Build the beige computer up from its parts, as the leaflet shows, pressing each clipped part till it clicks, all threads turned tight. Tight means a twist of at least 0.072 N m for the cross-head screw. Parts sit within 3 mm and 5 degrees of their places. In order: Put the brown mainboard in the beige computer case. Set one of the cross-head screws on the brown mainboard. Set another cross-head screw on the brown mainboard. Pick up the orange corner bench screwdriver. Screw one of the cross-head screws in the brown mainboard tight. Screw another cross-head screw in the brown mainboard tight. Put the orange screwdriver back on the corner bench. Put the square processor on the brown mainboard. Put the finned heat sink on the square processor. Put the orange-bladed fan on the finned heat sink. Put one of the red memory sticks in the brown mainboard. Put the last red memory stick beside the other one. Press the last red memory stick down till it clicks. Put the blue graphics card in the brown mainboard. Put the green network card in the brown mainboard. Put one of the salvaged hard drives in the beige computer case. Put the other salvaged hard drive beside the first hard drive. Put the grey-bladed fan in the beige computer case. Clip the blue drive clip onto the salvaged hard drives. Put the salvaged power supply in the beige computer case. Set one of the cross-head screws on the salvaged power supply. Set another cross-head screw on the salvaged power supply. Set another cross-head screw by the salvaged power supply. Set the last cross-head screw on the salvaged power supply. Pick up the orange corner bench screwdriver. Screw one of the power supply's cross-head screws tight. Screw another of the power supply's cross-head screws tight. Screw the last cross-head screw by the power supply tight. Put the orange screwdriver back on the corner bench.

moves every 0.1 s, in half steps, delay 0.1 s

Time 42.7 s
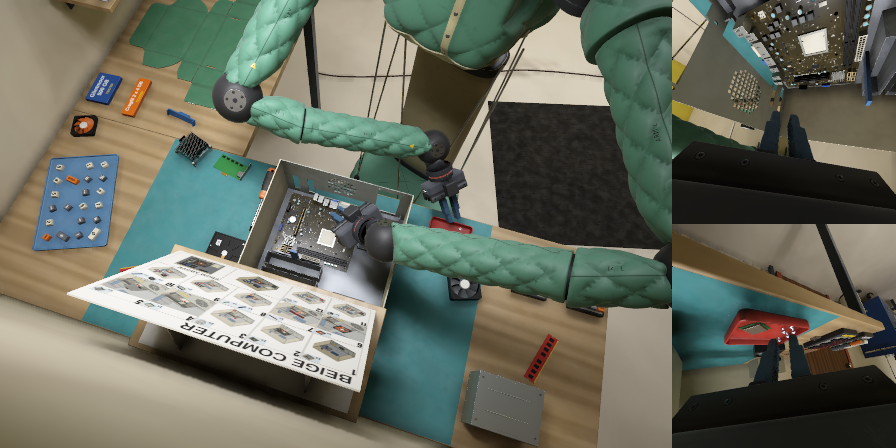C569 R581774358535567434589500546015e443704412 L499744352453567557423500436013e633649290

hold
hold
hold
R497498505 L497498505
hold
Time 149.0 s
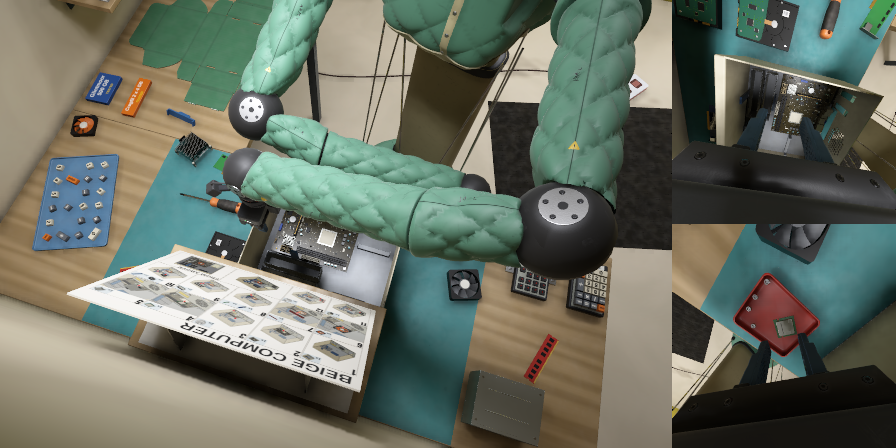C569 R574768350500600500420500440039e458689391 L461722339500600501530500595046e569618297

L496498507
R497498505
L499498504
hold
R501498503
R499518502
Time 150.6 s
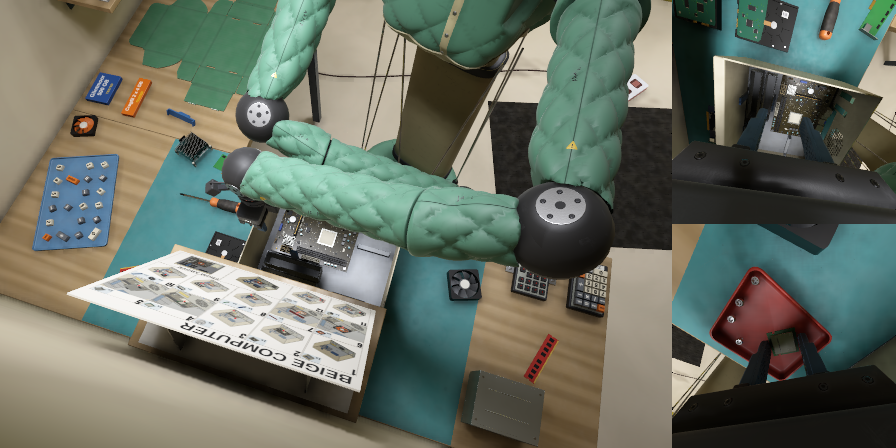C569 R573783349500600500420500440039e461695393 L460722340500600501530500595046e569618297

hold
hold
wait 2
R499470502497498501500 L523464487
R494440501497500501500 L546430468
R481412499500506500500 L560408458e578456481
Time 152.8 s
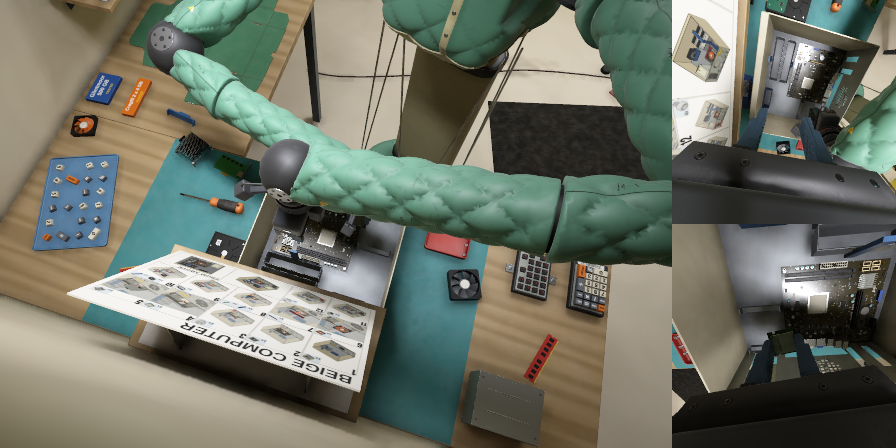C569 R511749348500600500401500517029e415677424 L484687321500600500530500595046e603599292

R412584501499518502500e480530554
R424582502500514500500e487530544
R450572502e498528528
R481558504497504501500e508526510
R497534501e510520500
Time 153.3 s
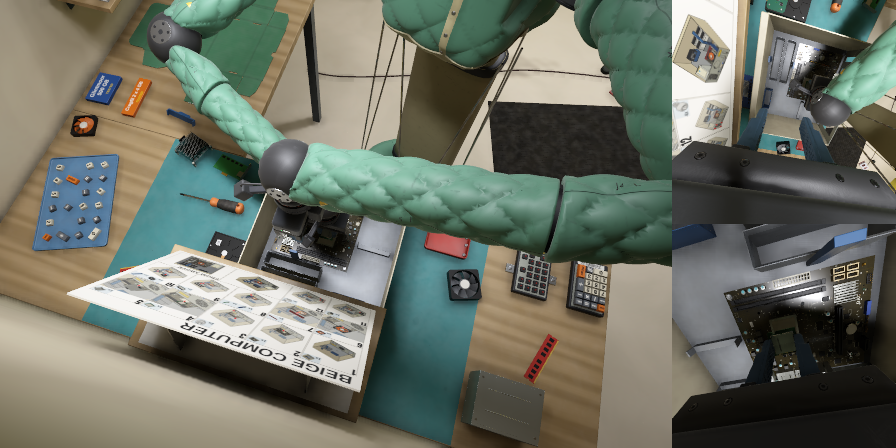C569 R493770347500600500404500529029e410684438 L484687322500600500530500595046e603599292

R502520501
hold
R501500503
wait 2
R499514504503500499500
R501532506
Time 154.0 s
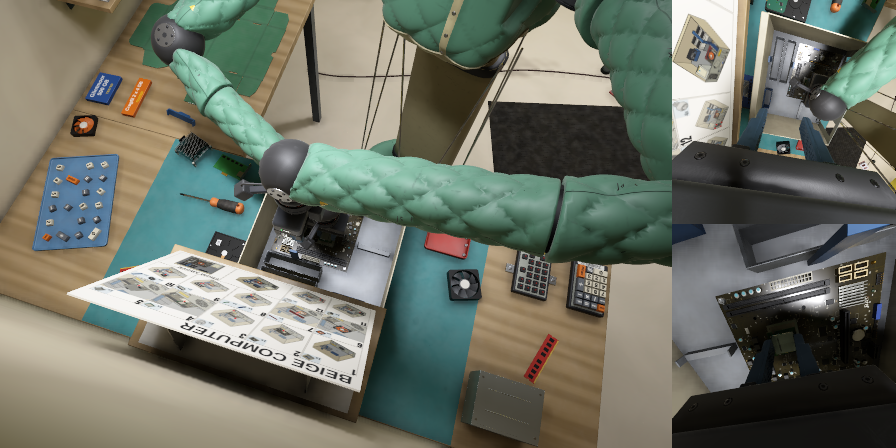C569 R493774347500600499405500530029e411687438 L484687322500600500530500595046e603599292

R503532507
R502518504
hold
R501500503
hold
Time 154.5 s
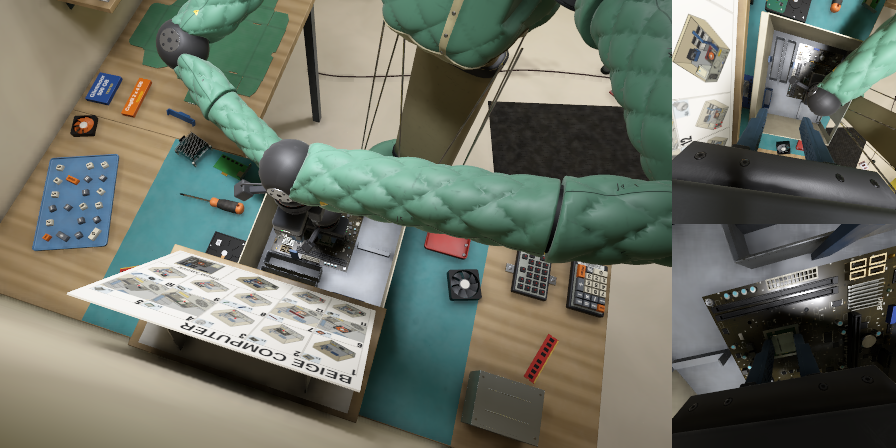C569 R493780348500600500405500530029e413690439 L484687322500600500530500595046e603599292

hold
R501500503500502500511
hold
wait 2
R497480505500498500500
R492446509e486470500
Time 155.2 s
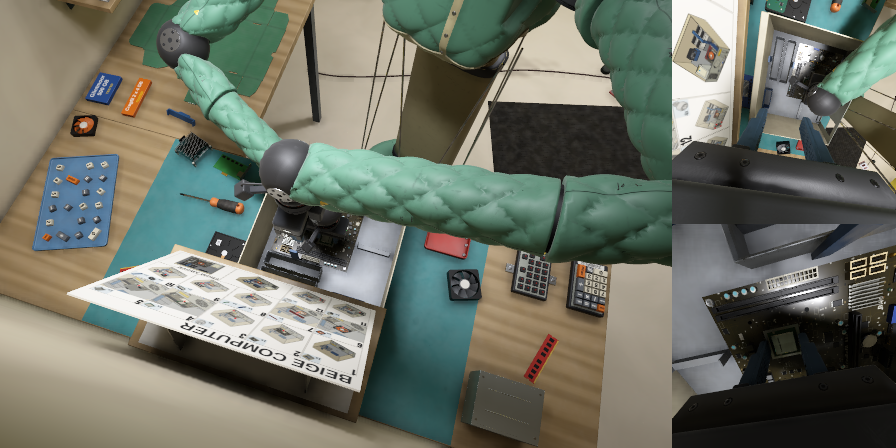C569 R493780348500600500405500530040e413690439 L484687321500600500530500595046e603599292

R476414518500492500500e471450511
R460400531500486500500e457438529
R449396540500482500500
R443392541501482498500
R440394542501480498540
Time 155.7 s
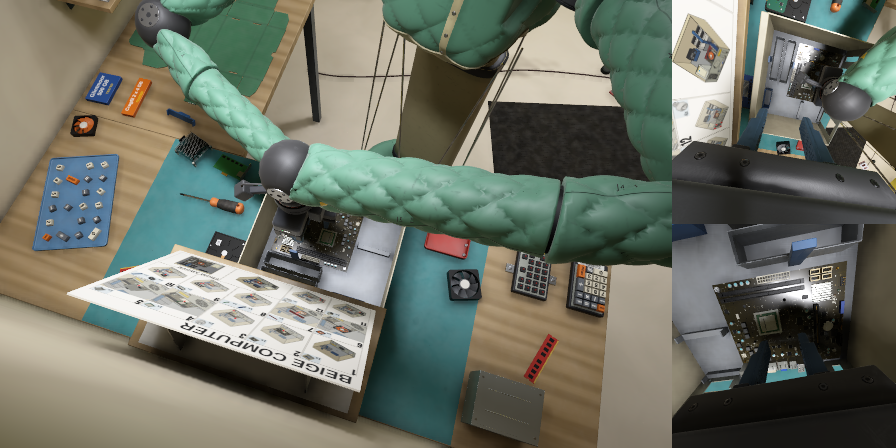C569 R485760353500600500402500521040e403677445 L484687321500600501530499595046e603599292

R439400543500478500540e459432554
R433412549500476500540e461436565
R420430557502472501519e462442581
R409460566502468501500e468458594
R404490570500466500500e472466602
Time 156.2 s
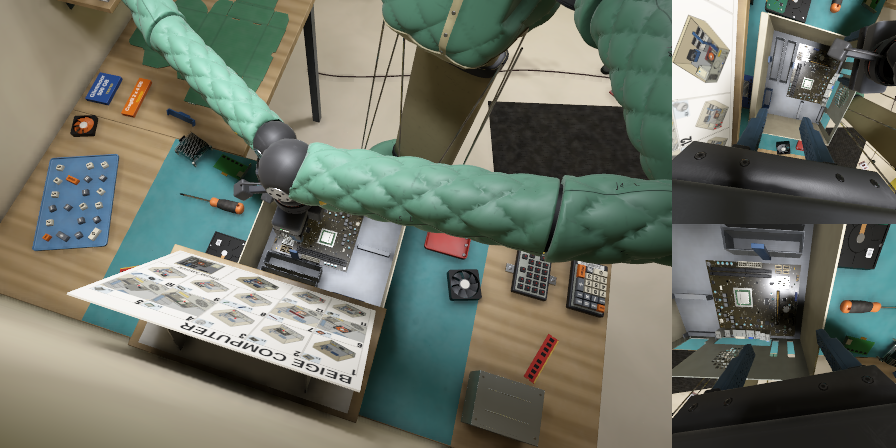C569 R467736366500600500400500500086e392660464 L484687322500600500530500595046e603599292

R400514572501466498500
R401526571502466501500
R402534569502466501500
R405534569500468500500
R405534569500468500500e498488588
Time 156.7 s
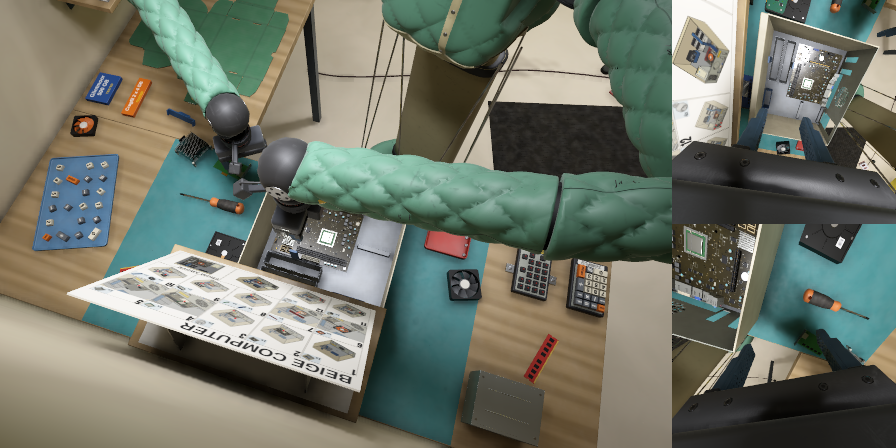C569 R441740384500600501405500469086e386653493 L484687322500600500530500595046e603599292

R405532569500466500500e502484576
R405532569499466502500e505488571 L504496501
R405534569499466502500e507494568
R404534570502466501500e507492561
R405532569502466501500e508494552
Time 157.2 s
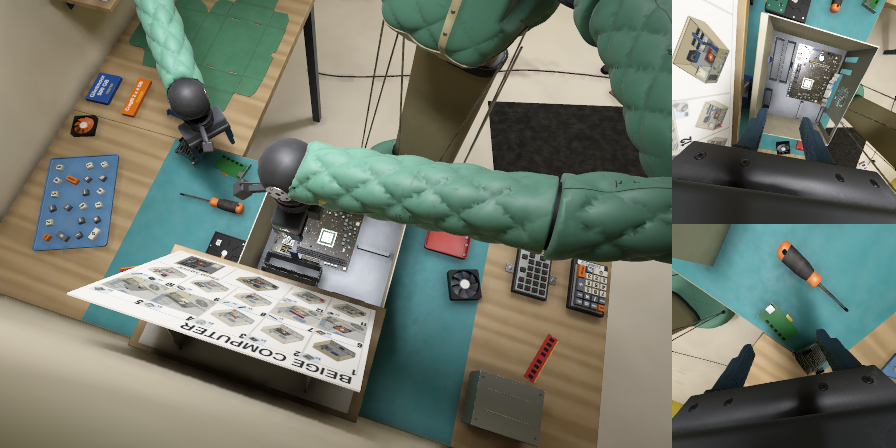C569 R415750402501600500419500442086e387650518 L484687322500600500530500595046e603599292

R407530565499468502500e510494550
R419528559499472502500e509498537
R434522547500476500500e505500521
R461512529500486500500
R484502513499494502500
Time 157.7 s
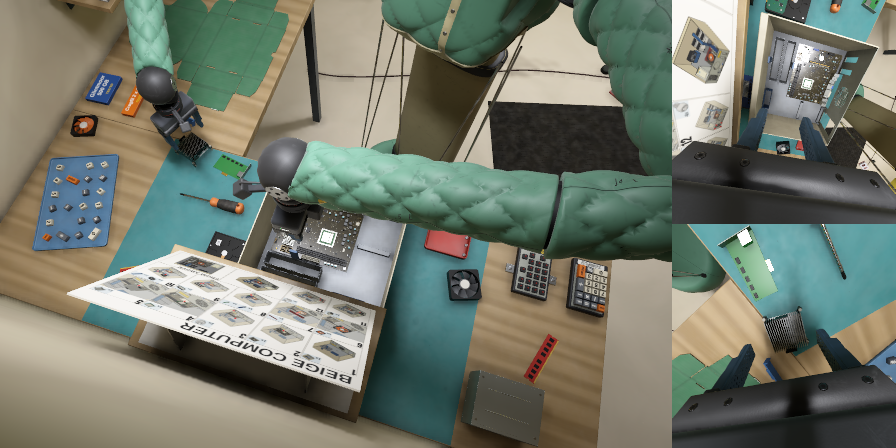C569 R392758418501600500438501422086e390647532 L484687322500600500530500595046e604599292

R497498505
hold
R504496501502500501500
hold
hold
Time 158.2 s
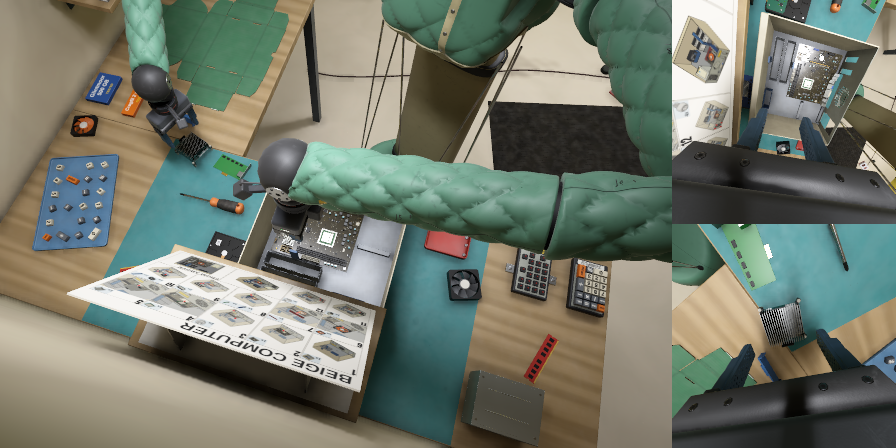C569 R390759420500600500440500420086e391647534 L484687322500600500530500595046e604599292

R502534501
R503568499
R504580501
R504566501e495530461
R503550502e496524466
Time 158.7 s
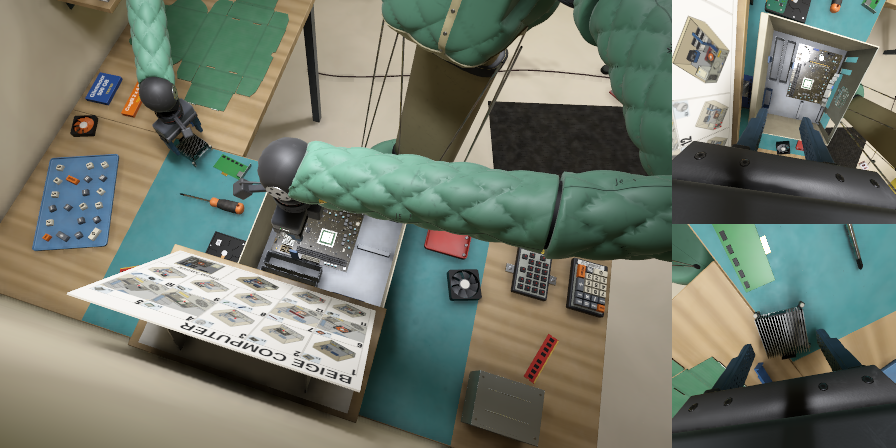C569 R390770420500600501440501420086e390652530 L484687322500600500530500595046e603599292

R504530501e496516473
R503512499
hold
hold
R503496502500500500460
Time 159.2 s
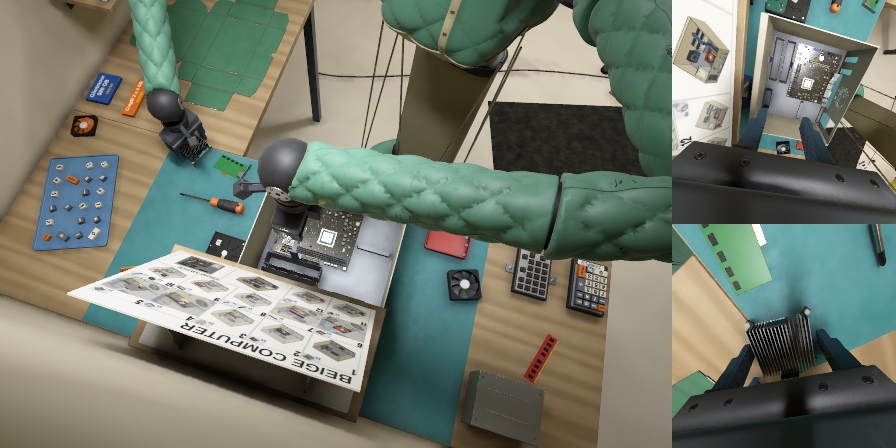C569 R390779420500600501440500420086e390654526 L484687322500600500530500595046e604599292

R502498501500500500460
R502498501500500500460
R503496499500500500460
R503496499500500500490
R503496499500500500490
R504496501500498500490
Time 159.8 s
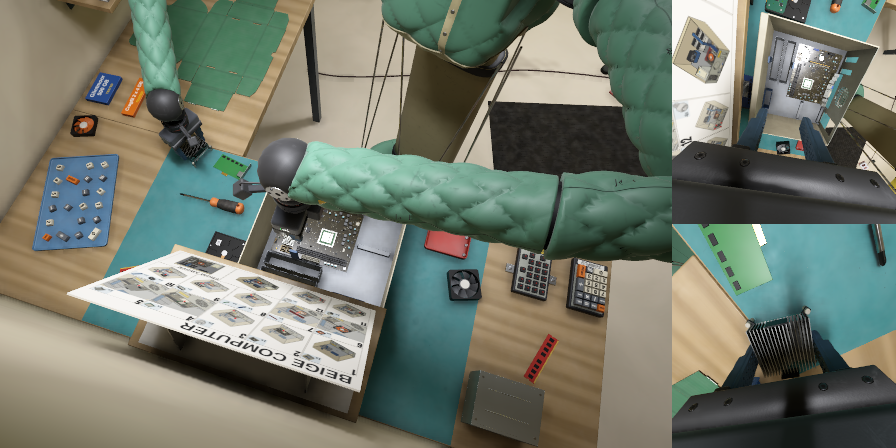C569 R390779420500600501440500420069e390654526 L484687322500600500530500595046e603599292

hold
hold
R502496501
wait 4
R506496499
hold
hold
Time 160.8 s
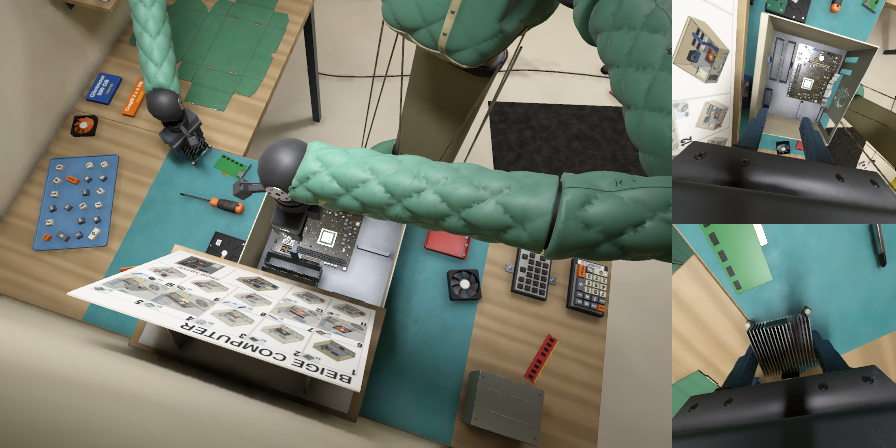C569 R390779420500600501440500420069e390654526 L484687322500600500530500595046e604599292

hold
R503468499498502499500 L535478478
R509440497497506501500 L565458454e565496496
R537424477499520502500 L584448441e580492499
R571424456500532500500 L585448442e578492502
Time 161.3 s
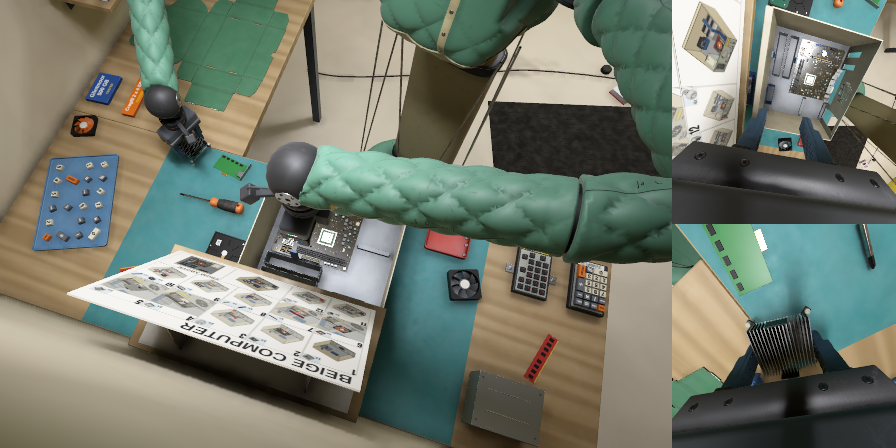C569 R390774419500600500439500421069e390652529 L489683317500600500530500595046e612598292

R587430443500540500500 L575454447e565496503
R588434439500542500500 L561460452e553498504
R585438439501542498500 L541474468
R585440442501542498500 L523484484
R586436440500544500500e490504426 L509492497
